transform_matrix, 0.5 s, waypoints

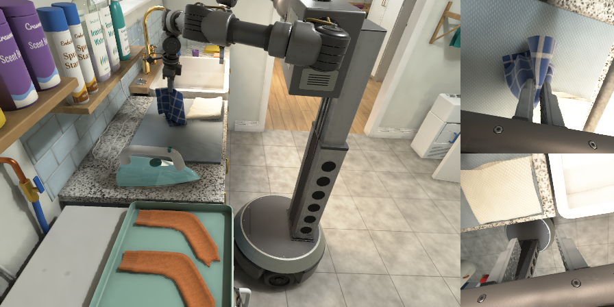R 405 -334 226, 0 18 -98, 5 -98 -18, 50. L 608 -66 178, 12 -14 -98, 4 -99 14, 10. Base. Camera 300 1041 681, 2 -80 -61, -100 -6 5
right matrix: 0.999 0.045 -0.003 0.405 0.045 -0.983 0.180 -0.334 0.005 -0.180 -0.984 0.226; gripper: 0.050
left matrix: 0.992 0.044 0.118 0.608 0.060 -0.989 -0.138 -0.066 0.111 0.144 -0.983 0.178; gripper: 0.010
base: 0.000 0.000 0.000

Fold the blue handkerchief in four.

left matrix: 0.995 0.040 0.088 0.608 0.062 -0.963 -0.262 -0.041 0.075 0.266 -0.961 0.142; gripper: 0.006
base: 0.000 0.000 0.001
